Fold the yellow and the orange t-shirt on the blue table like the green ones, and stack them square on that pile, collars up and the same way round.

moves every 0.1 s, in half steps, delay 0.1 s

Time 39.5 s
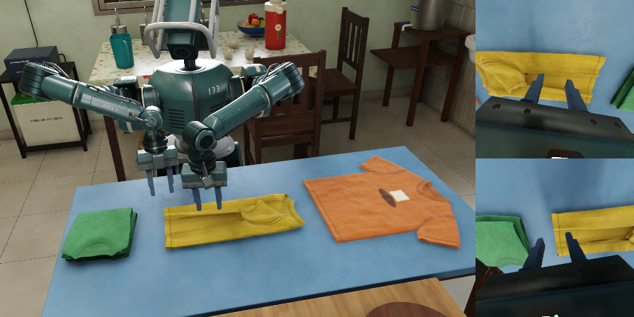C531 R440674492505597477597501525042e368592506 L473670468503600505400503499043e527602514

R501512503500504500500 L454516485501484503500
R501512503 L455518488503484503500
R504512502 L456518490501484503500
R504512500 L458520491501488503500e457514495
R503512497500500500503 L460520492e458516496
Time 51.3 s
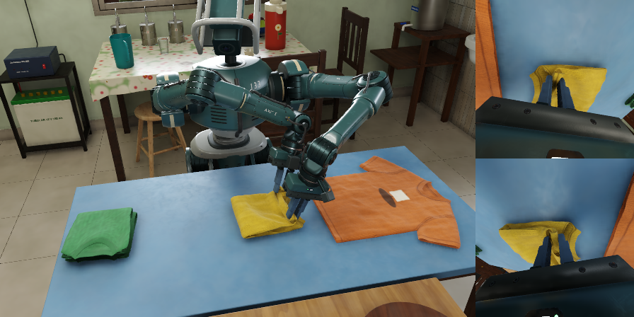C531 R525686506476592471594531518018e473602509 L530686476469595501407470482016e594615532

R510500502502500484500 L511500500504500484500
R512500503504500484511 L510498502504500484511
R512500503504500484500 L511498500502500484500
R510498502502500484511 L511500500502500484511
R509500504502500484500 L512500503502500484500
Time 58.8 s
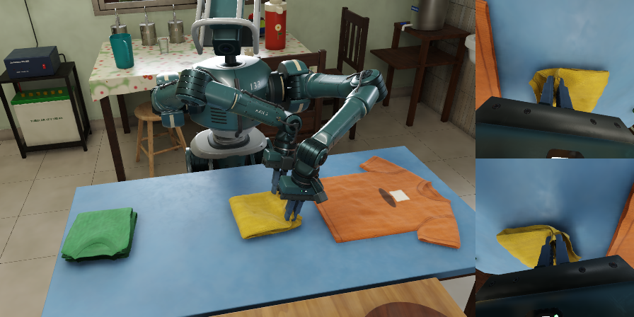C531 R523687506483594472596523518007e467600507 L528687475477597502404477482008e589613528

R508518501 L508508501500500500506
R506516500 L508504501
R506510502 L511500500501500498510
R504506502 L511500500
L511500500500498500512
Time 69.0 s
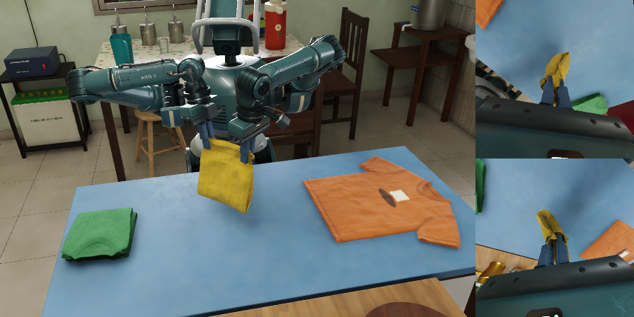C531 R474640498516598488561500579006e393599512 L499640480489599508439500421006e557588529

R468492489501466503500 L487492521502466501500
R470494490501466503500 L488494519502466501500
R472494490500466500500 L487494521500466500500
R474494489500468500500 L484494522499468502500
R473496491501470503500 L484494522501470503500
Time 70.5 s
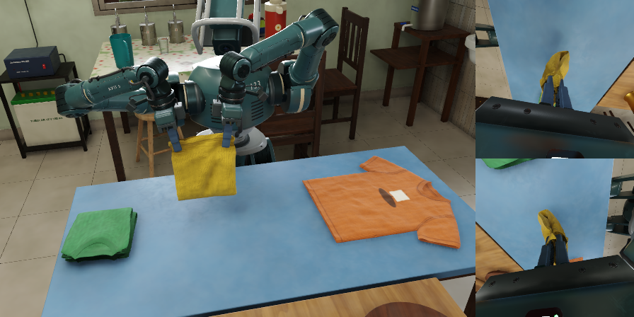C531 R455637491518598502489500599006e381611517 L485637495483599498511500401006e553574542

R484500498500486500500 L482498512500486500500
R486500498500488500500 L482498512500488500500
R485500500500490500500 L483500510499490502500
R487500499500492500500 L484500506499492502500
R492500499 L490500504
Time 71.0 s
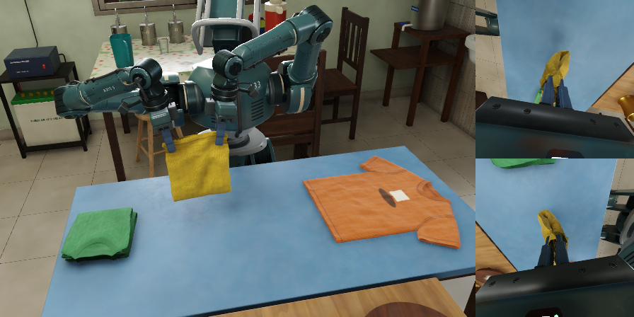C531 R450637491517598504477500597006e379612519 L480637498483598496524500403006e550572544

L497500503500498500500
L500500500
hold
R500500500500498500500
hold
hold
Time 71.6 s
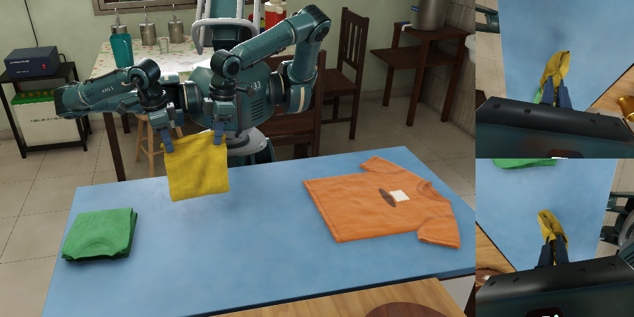C531 R450637491517598504476500597006e379613519 L479637498483598496525500403006e549572545

hold
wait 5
B500497499
B500492497
B501487495
R497500501 B501482494
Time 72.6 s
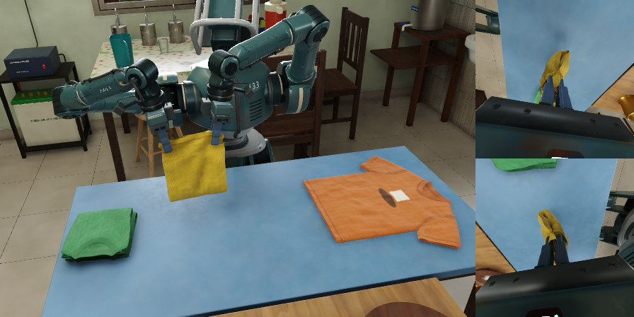C531 R447637490517598504475500597006e377613519 L477637498483598496524500403006e547572544

L500500500 B501478492
B501474491
B501470490
B501467489
B501465487
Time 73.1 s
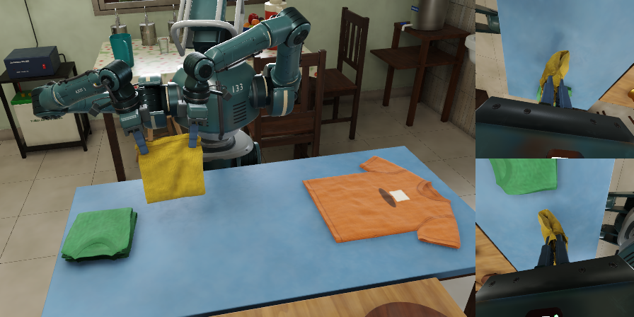C531 R430637489517598504479500598006e363613520 L460637495483598496521500402006e534572540

B502464487
B502463487
B501463487
B501463487
B501465487
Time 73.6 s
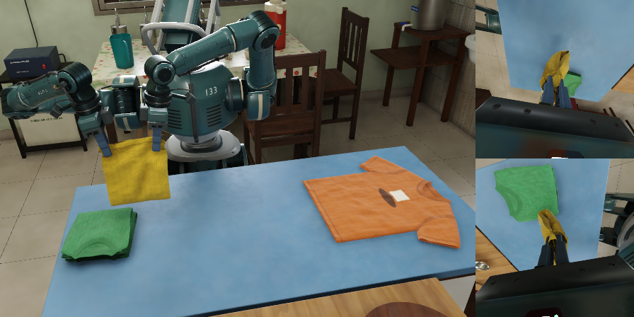C531 R406637488517598503483500599006e340613522 L436637492483598497516500401006e512572533

B501467488
B501470489
B501473491
B501477492
B501481493
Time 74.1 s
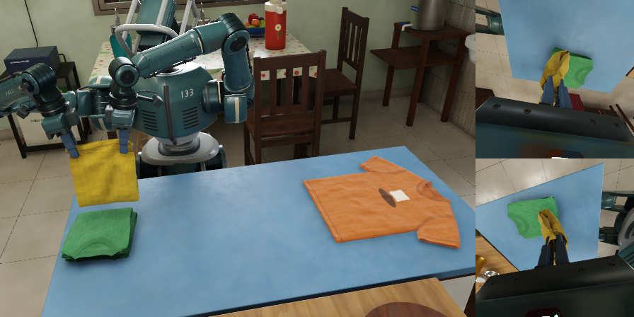C531 R386637487517598502487500599006e320613524 L416637491483598498512500401006e492572528

B501486495
B501491497
hold
hold
hold
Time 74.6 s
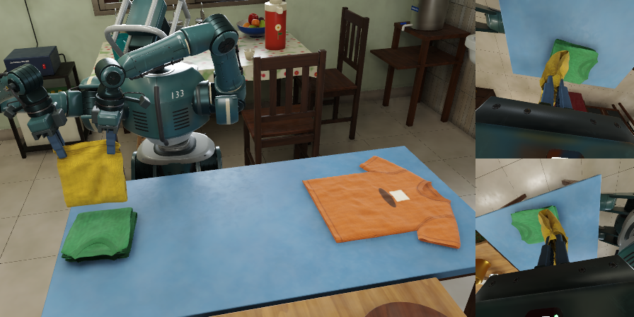C531 R379637487517598502489500599006e313613525 L409637490483598498511500401006e485572527

hold
hold
hold
hold
R500504500504500500500 L500504500504500502500
R502508501508500501500 L502508501508500501500
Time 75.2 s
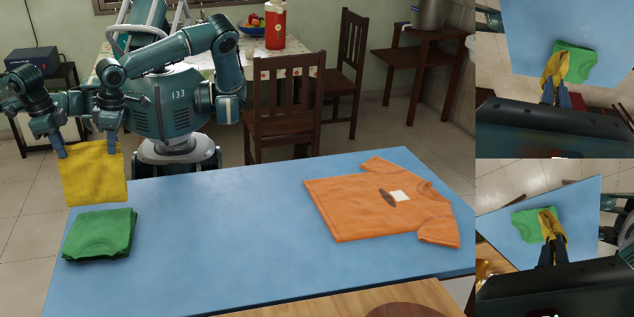C531 R379637487517598502489500599006e313613525 L410637491483598498511500401006e485572527

R502514501512500503500 L502512501513500501500
R502516501514500502500 L502516501514500502500
R502518501515500500500 L501518503516500502500
R502518501517500501500 L504518502516500502500
R503518503518500503500 L504518502516500502500
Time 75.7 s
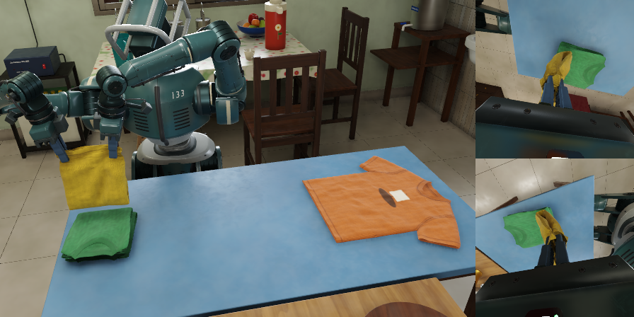C531 R380641488516598513489489599006e314614522 L410641491481598509511511401006e486576522

R504518502518500503500 L504518502518498503500
R502518501516500502500 L504518502516498502500
R502516501514500502500 L502516501514500502500
R501514503513500501500 L501514503513500501500
R502510501511500500500 L501510503510500502500
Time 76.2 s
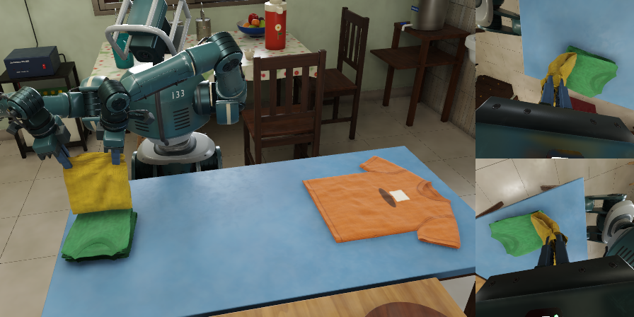C531 R380646488514595528489474596006e317615518 L411646491478595524511526404006e487581516

R500506500 L500506500
L500502500502500501500
L500500500
hold
hold
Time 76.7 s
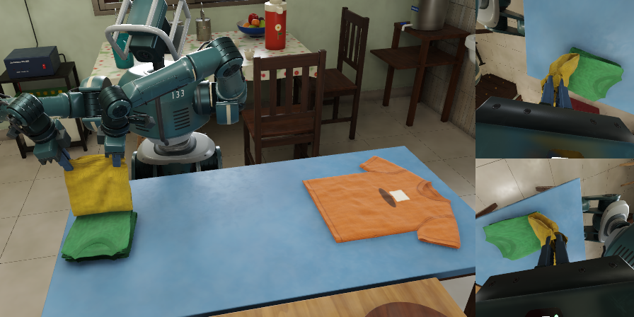C531 R380647488514594532489469594006e318616517 L411647491478593528511531405006e487583514

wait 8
R499498508 L499498508
R499496517 L499496517
R499496523 L499494523
R496498524 L498498525
R497504523 L497502523
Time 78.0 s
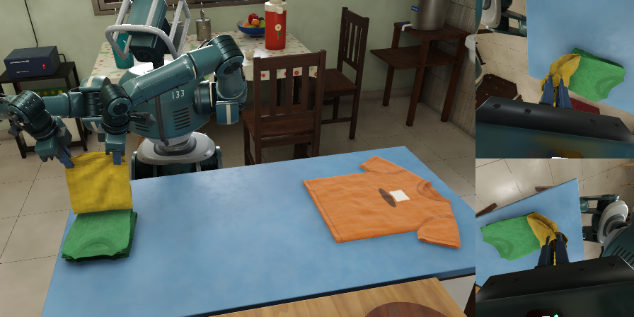C531 R380646491514594532489469595006e317616519 L411646494478593528511531405006e488582515

R499508519 L497508518
R499510513 L499510513
R500510506502500501500 L500510506
R500508496e499496502 L500510496
R502508486502500501500 L502510486502500501500
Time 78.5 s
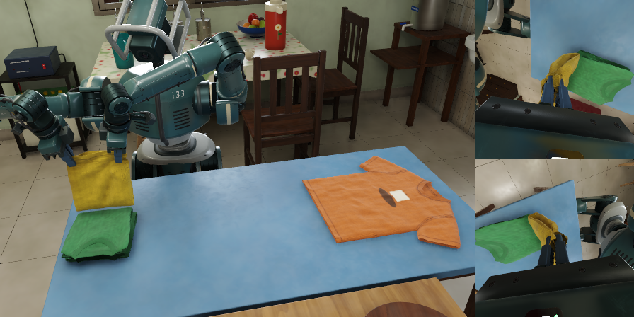C531 R380648495514594532489469594006e314617521 L410648499478593528511531405006e488581516

R503510477 L502510479
R502514475502500501500 L504512476503500499500
R502514475502500501500 L503512473504500500500
R503512473502500501500 L503514471
R504514469504500500500 L504514469502500501500
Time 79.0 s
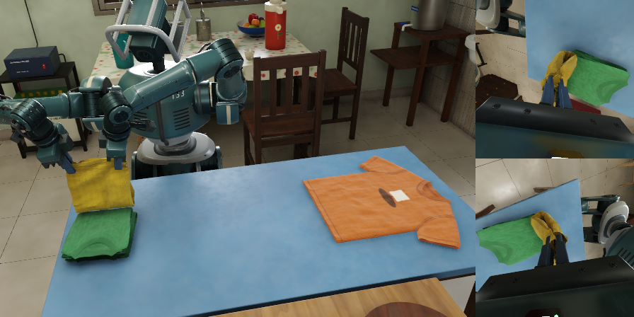C531 R380651490514593534489467594006e317617518 L410651493478593530510533406006e487585513

R502516468 L504516469503500499500
R502518468502500501500 L504518469503500499500
R502518468502500501500 L502518468504500502500
R505518467504500502500 L503518467504500502500
R503518467 L505518467
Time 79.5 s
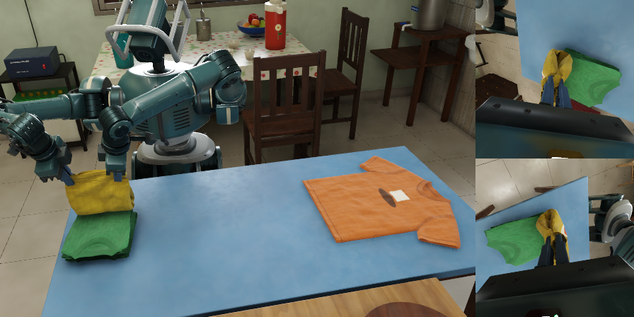C531 R381656481513592537489464593006e321619513 L411656485477592533510536407006e485591508

R502518468502500501500 L504518469503500499500
R502518470503500499500e518500484 L504518469
R502520470504500500500 L502520468504500502500
R503518471 L503518471
R503518473502500501500 L503516473502498501500
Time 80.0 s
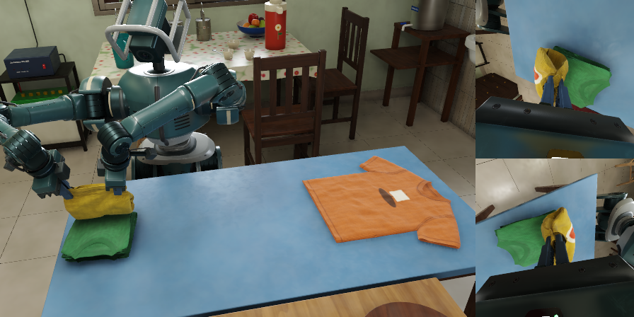C531 R382660473513591540490461592006e326620508 L412661476477591535510538408006e483598504

R502514475502500501500 L504516476503500499500
R503514477 L502516479503500499500
R503514482502500501500 L501514481
R500508489
L502502496
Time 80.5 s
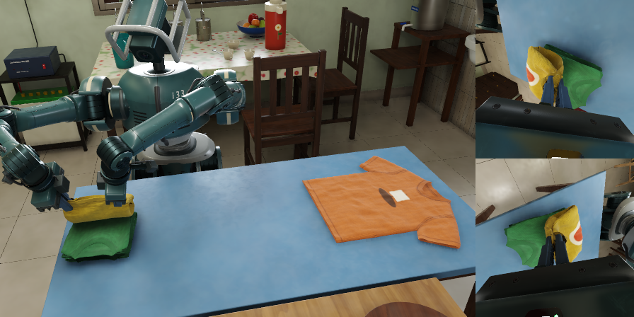C531 R383665466513590542490460591006e331622503 L413665470477590537510540409006e480604501

hold
L500500500502500501500
hold
hold
R502504496 L500504496
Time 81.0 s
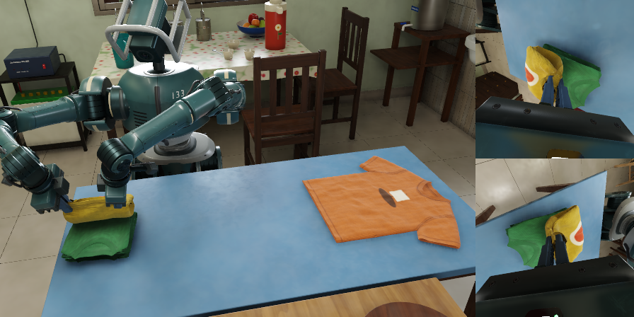C531 R383665466513590542490459591006e331622503 L413665469476590538510541409006e479605501

R502508490 L502508490498500499500
R502514486497498501500 L502514486497500501500
R501516483 L502516484497500501500
R501518481497500501500 L503518482497498501500
R501520481497500501500 L502520479496498500500
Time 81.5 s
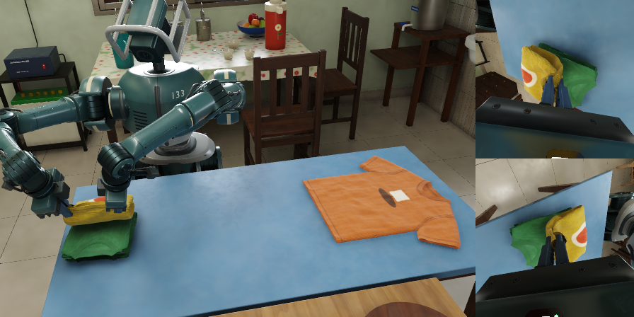C531 R383668463512591541489460591006e333623502 L414668467476590536510540409006e479607500

R501520481495500502500 L502520479
R501520481 L502520479497500501500
R501522481497498501500 L501522481497500503500
R501522481497498501500 L501520483495500502500
R502520484495500502500 L502518484
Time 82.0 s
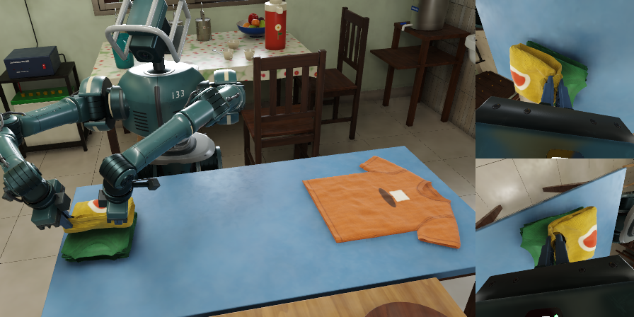C531 R384673458511592538489463592006e336625500 L414673461475591533510537408006e477612499

R502516486e508498497 L502518486497498501500e502518494
R500514489 L502516490497498501500e506518492
R501510492497498501500 L501510492
R500508496 L500504494498500499500
R501502498500500500500 L501502498
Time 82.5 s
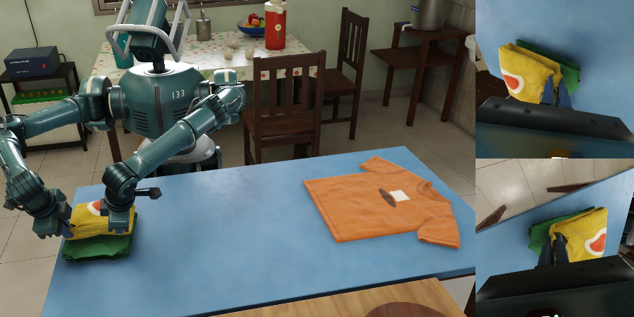C531 R384677454510593535489466593006e338626498 L414677458474591531511535407006e477616498

R500500500
hold
hold
R500498496494500500510 L502498496496500500510
R499498491490500498512 L501498492489500500512
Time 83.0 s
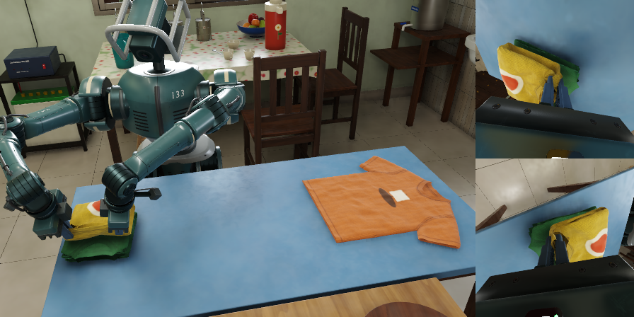C531 R384678454510593535489466593009e338626498 L415678458474592530511534407006e477616498

R499496491487500499500 L500496489487500499500
R502498490486500498510 L500496489486500498512
R503498488486500498500 L502498490486500498500
R500498489486500498512 L502498490486500498512
R502496490484500498500 L501496487486500498500
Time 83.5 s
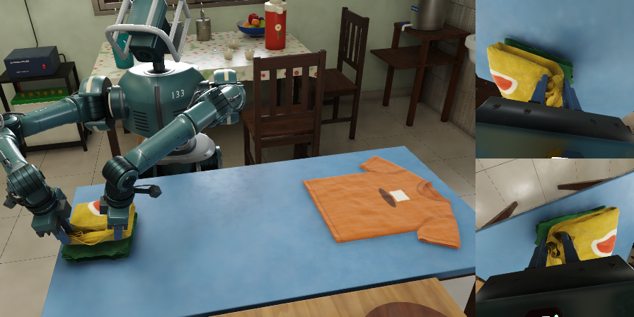C531 R385677451511597523489478597032e335625500 L415677455475595519511522403032e479611498

R502496490484500498511 L500496489486500498512
R500496489486500498500 L500496489485500500500
R500498489486500498509 L500498489486500498510
R502498490487500499500 L502498490486500498500
R501498492489500500500 L501498492487502499500
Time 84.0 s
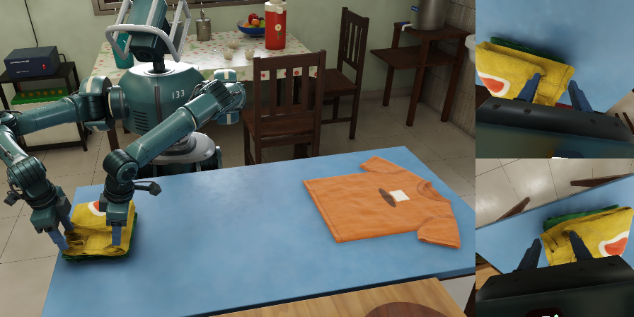C531 R385676449513599509489492599056e332624502 L415676452477597505512508401057e481607500

R502498494492500499500
L501498498498500499500
R498500499500500500500
hold
hold
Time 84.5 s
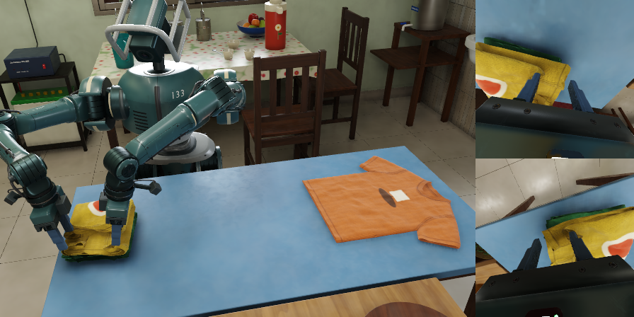C531 R385676448514599505489497599056e330624503 L415676451477597501511504401057e481605501

hold
R500498494498500499500 L500498494498500499500
R503496488496500500500 L500496489496500500500
R502492486494500500500 L502492486494500500500
R502488484492500499500 L502488484492500499500
R501486483492500499500 L501486483492500499500
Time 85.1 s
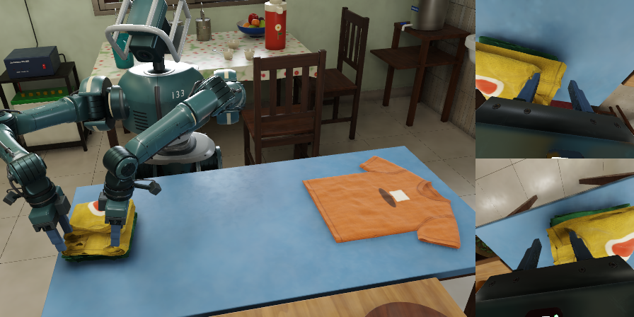C531 R385675445514599502489500599056e331624503 L416675449478597498511500401057e481604501

R502484484492500499500e501486503 L501482483491500501500
R502478484489500500500 L502478484489500500500
R502474484489500500500 L502474484490500498500
R501472487490500498500 L502470486490500498500
R500468489490500498500 L500468489489500500500
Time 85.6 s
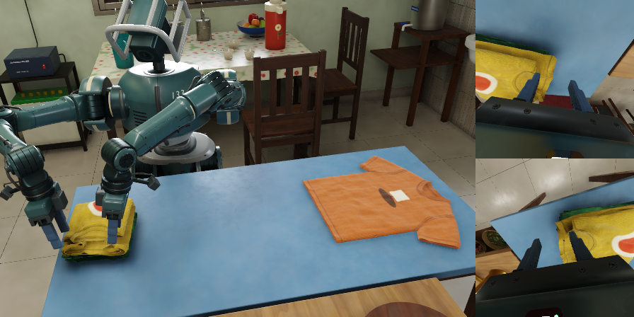C531 R386669441515599493489509599056e331621503 L416669444479597489511491401057e480602502

R501464492489500500500 L501464492489500500500
R500464494491500501500 L500464494492500499500
R500466494492500499500 L500464494492500499500
R500464496492500499500 L500466496492500499500
R501468498494500500500 L501468498494500500500
